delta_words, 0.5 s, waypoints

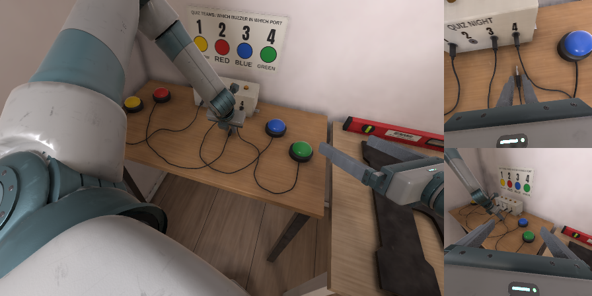R 289 359 310, -29 39 87, 96 12 26, 128. L 35 614 618, 15 88 45, 95 0 -33, 22. Base. Camera 641, 0 77 64, 100 0 0

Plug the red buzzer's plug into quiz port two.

R right 0 tipaway 0 L left 2 down 8 near 3 B500500500
